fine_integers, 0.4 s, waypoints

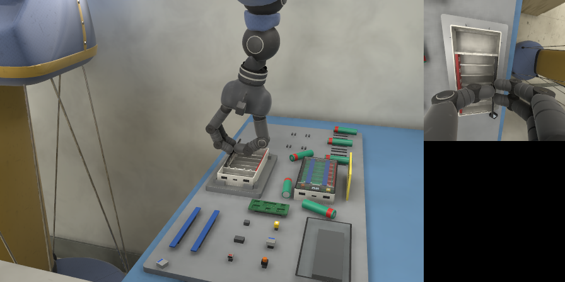R 621 -141 59, -21 11 -97, -97 11 22, 0, tips 0 -11 158, 15 9 160, -15 9 160. Base. Camera 738 -1049 433, -17 92 -36, 98 18 0
62143,-14147,5879,20134,-22705,-3435,0,0,-1094,15850,1517,874,15998,-1517,874,16023,0,0,0

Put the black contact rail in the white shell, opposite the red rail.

61864,-14069,5388,19933,-22443,-2870,0,0,-810,15643,1517,665,15860,-1517,604,15896,-5,-6,-1
